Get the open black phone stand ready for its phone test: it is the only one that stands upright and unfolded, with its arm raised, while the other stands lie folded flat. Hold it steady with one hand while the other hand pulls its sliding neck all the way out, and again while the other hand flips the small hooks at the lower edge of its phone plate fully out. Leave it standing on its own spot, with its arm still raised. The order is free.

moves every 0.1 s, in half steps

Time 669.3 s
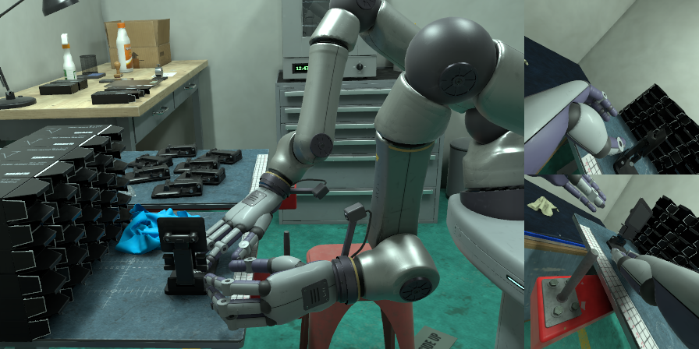C519 R491613462485598488425481437037t561614581i534661603m505674606r478662604 L487586411416511552553500585040t517477637i525420638m506420638r486420634

Ri500499502r500498502
Ri500497504
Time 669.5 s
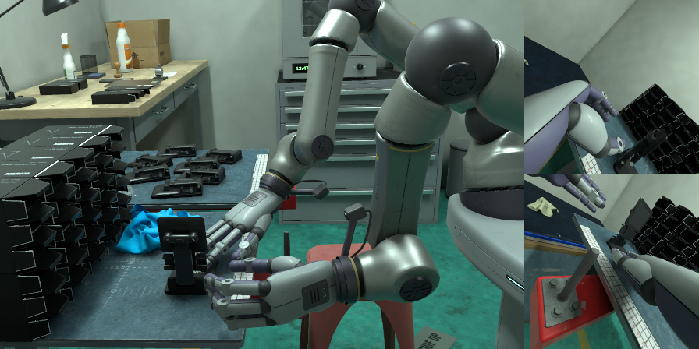C519 R491613462485598488425481437037t561614581i534661602m506674606r477662603 L487586411416511552553500585040t517477637i525420638m506420638r486420634

Rm500495507r500497503
R504514503r500497504 L490502507
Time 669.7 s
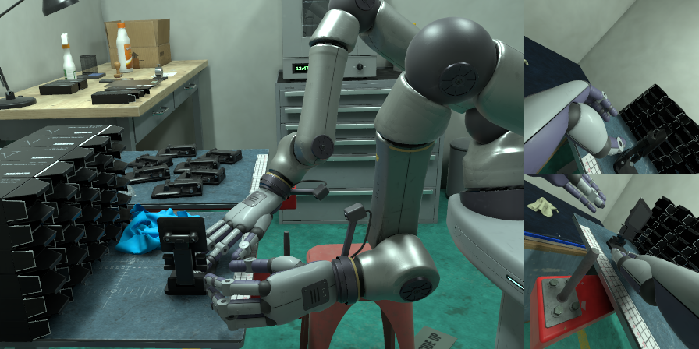C519 R491613462485598488425481437037t561614581i534661603m505674606r478662603 L486586411415511552553500585040t517477637i525420638m505420638r486420634

R504518503m500493509r500498503 L477508516
R504520503m500494508r500497503 L463512525
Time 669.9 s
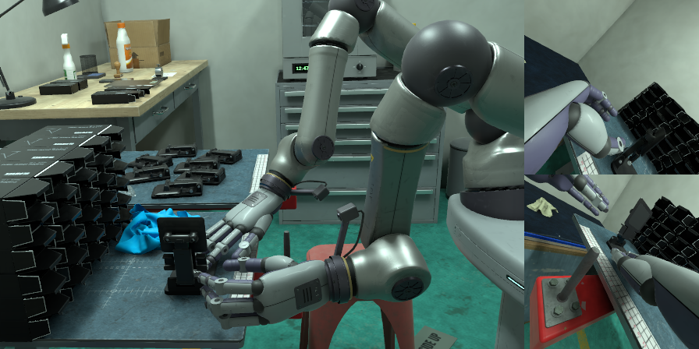C519 R491613462484598487425480437037t561614581i534661603m505674606r478662603 L483587413416511552553500585040t517477637i525420638m505420638r486420634

R504522503i499496505r500496505 L454514530
Rm500493509 L454512528
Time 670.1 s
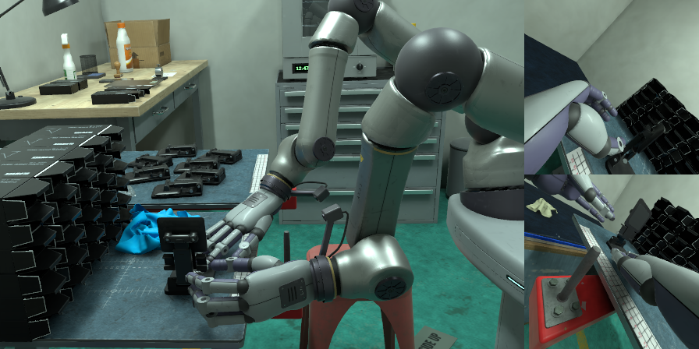C519 R490613462483598487425479437036t561614581i534661603m506674606r478662604 L478588417416510553553500585040t517477637i525420638m505420638r486420634

Rm500493509 L462510522500500500500
R506522504i499495506m500492509r501495506 L475504517
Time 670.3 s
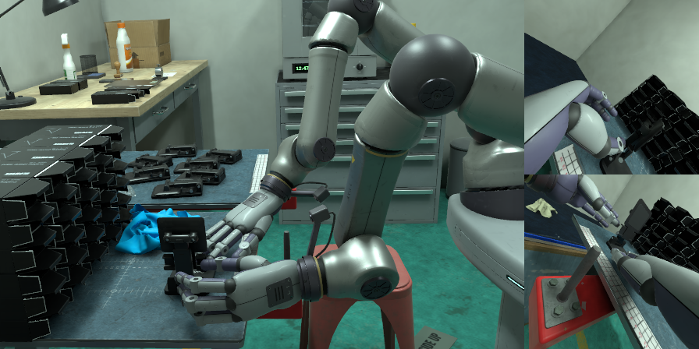C519 R490613462483598487425479437036t561614581i534660603m505673607r478662604 L475589419416510553553500585040t517477637i525420638m505420638r486420634

R506524504 L488500517
Ri499494507m500492510 L497498517
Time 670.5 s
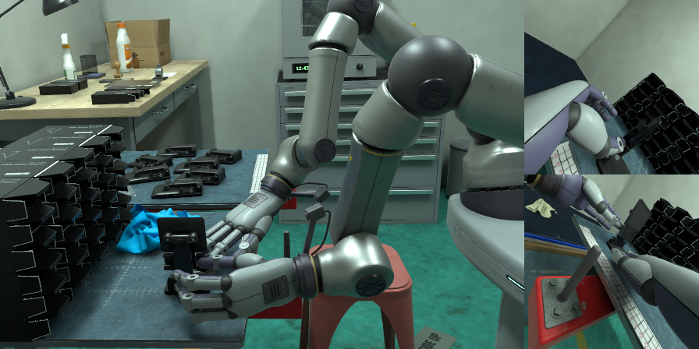C519 R490613462483598486425478437036t561614581i534660604m505673607r478662604 L474589421416510553553500585040t517477637i525420638m505420638r486420634

Rm500489512r501495506 L499498516
R507524505m500489513 L500498518
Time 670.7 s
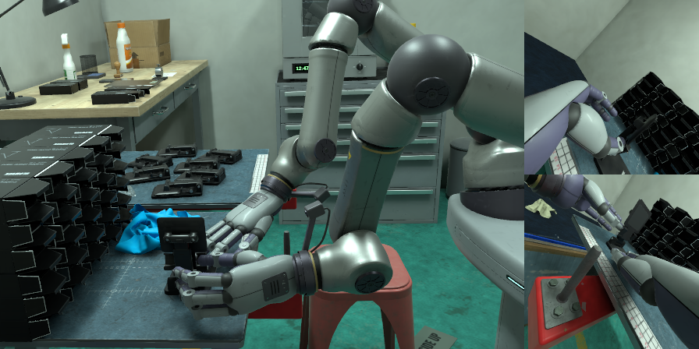C519 R490613462482597486425478437035t561614581i534660604m505672608r478661605 L474589423416510553553500585040t516477637i525420638m505420638r486420634

R507526505i499494507m500488512r501495506 L499500516
Rm500488513r501495506 L500502513
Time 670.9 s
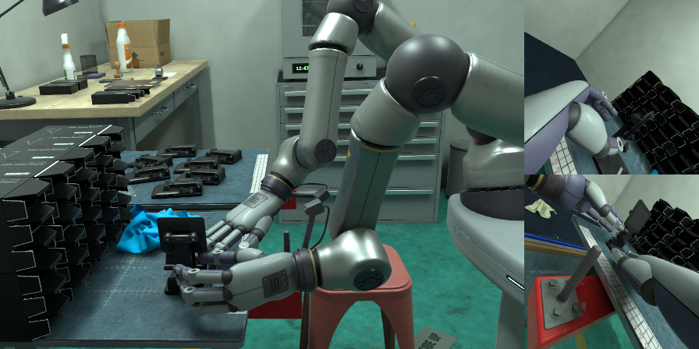C519 R490613462482597486425477437035t561614581i534659604m505672608r478661605 L474589424416510553553500585039t516476637i525420638m506420638r486420634

Rm500487513 L500504513
Ri499494507m500488512 L500508513t501501500
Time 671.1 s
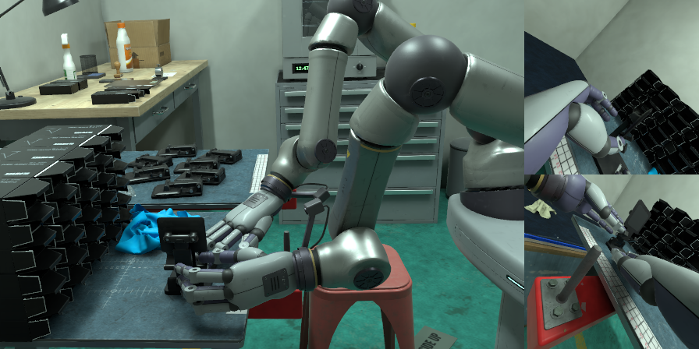C519 R490613462482597486426477437035t561614581i534659605m506672608r478661606 L474589426416510553553500585038t516475637i525420638m505420638r486420634

Rm500488513r501495506 L501510511
Rm500488513 L501512506t500502500
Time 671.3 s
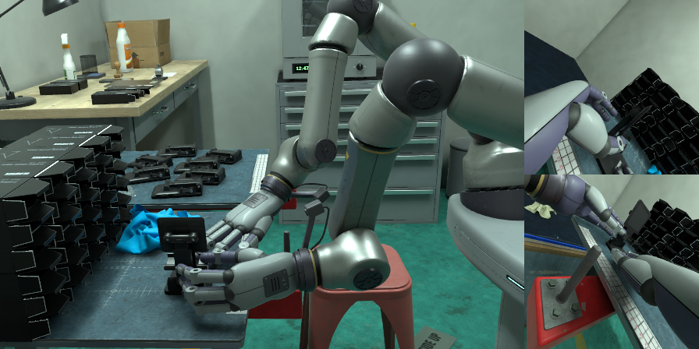C519 R490613461482597486426477437035t561614581i534659605m505672608r478661606 L474590427416510553553500585039t517476637i525420638m505421638r486420634

Ri499494507 L499510503
Rm500487514 L498508501
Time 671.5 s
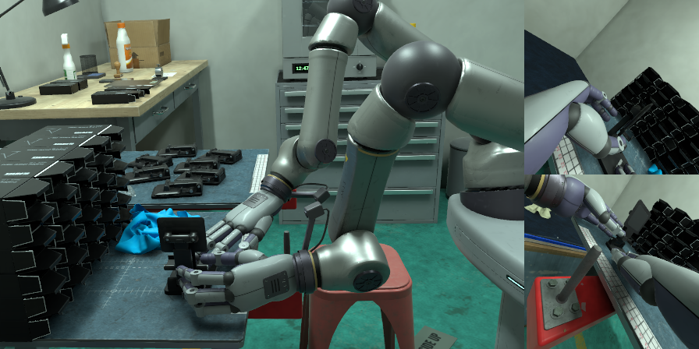C519 R490613461482597486426477437035t561614581i534659605m506672608r478661606 L474591427416510553553500585039t518476637i525420638m505420638r486420634

L500506500t499502500
Rm500487514r501495506 L504500498t498502500
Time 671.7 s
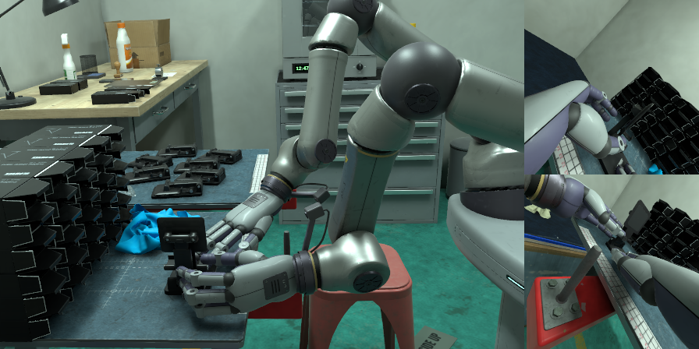C519 R490613461482597486426477437034t561614581i533659605m505671609r478660606 L474591427416510553553500585039t519476637i525420638m505420638r486420634

Ri499494507m500487514 L507492496t497502500
Rm500487515 L517478498499500498500
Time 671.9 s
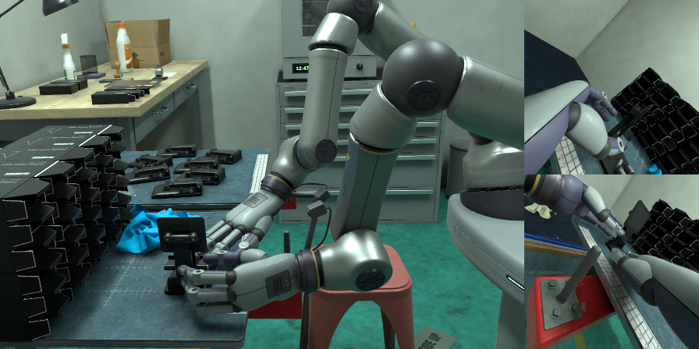C519 R490613461482597486426477437034t561614581i533659605m505671609r478660606 L475590427416511553553500585041t517478637i525420638m505420638r486420634

Rm500486515r501496505 L529468499498498496500
Rm500486515r501496504 L528466502497492490500t500499500
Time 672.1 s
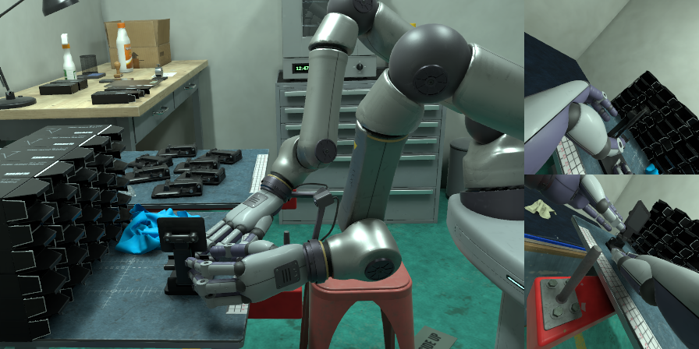C519 R490613461482597486426477437034t561614581i533659606m506671609r478660606 L479586426415513551552499586041t516478637i525420638m506420638r486420634

Rr501494506 L516468505495484480500
L507472505494480474500
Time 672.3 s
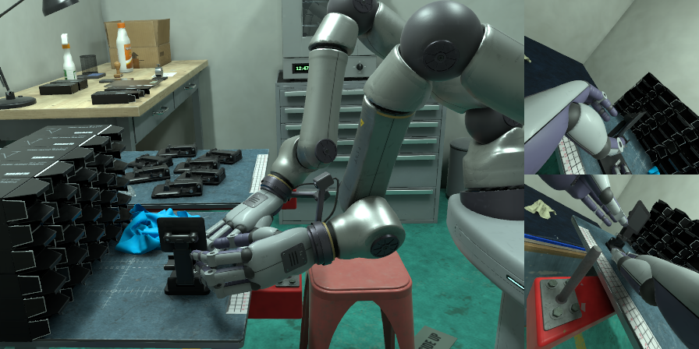C519 R490613461482597485426477437034t561614581i533658606m505671610r478660607 L480583427413521545546497589040t516477637i525420638m506420638r486420634

Rr501496504 L504472507495480473500
Rm500486515 L502472508495480473500
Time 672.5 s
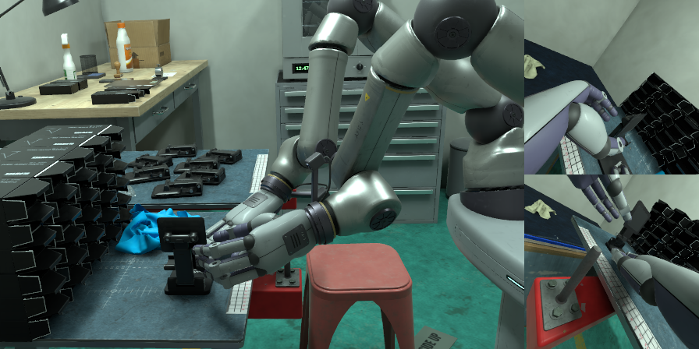C519 R490613461482597485426477437034t561614581i533658606m505671610r478660606 L481581427413530538538494592040t516477637i525420638m505421638r486420634

Ri499494506r501495505 L502472508495480471500
Rr501496505 L502474508495480471500
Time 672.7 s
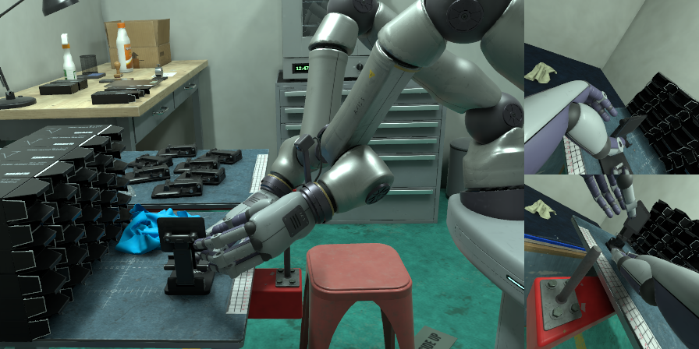C519 R490613461482597485426477437034t561614581i533658606m505671610r478660606 L481578428414540531530492595040t516477637i525420638m506421638r486420634

Rm500487514 L502474508495480471500
L502476508494482474500
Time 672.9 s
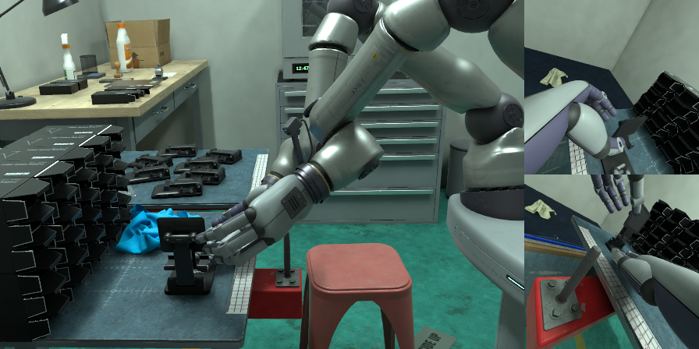C519 R490613461482597485426477437034t561614581i533658606m506671610r478660606 L482575429416549524522492597040t516477637i525420638m506421638r486420634

L501480506496486479500
L500488504497492486500
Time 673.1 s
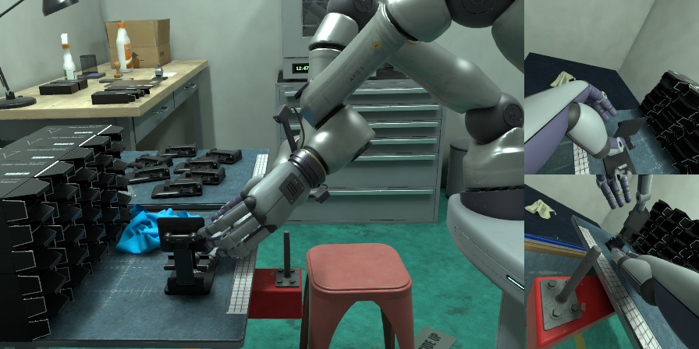C519 R490613461482597486426477437034t561614581i533658606m506671609r478660606 L482574429418555519517491598040t516477637i525420638m505421638r486420634

Ri499494507
hold
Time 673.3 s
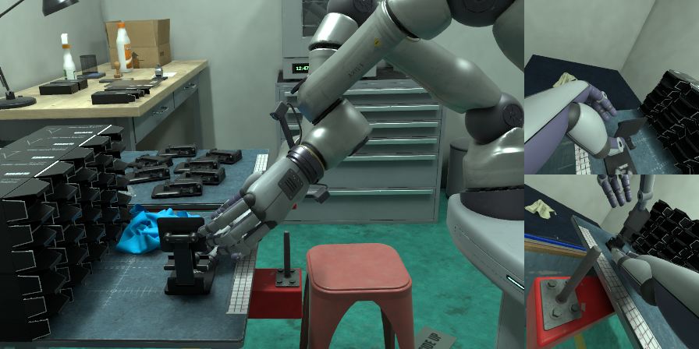C519 R490613461482597486426477437034t561614581i533658606m505671609r478660606 L482573429419556519517492598040t516477637i525420638m505421638r486420634

hold
Ri499494506m500487513r501496504
hold
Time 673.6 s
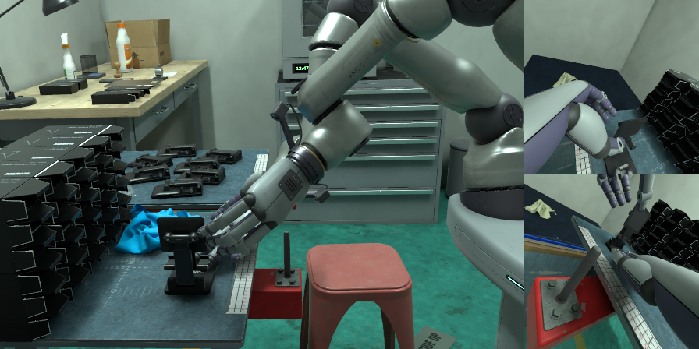C519 R490613461482597486426477437034t561614581i533658606m506671609r478660606 L482573429419556519517492598040t516477637i525420638m505421638r486420634

Ri499495506m500485514r500497504 Lt500496500i500504500m500504500r500504500
Ri499493507m500483516r501496505 L491500500t500495500i499505500m500505500r500505500
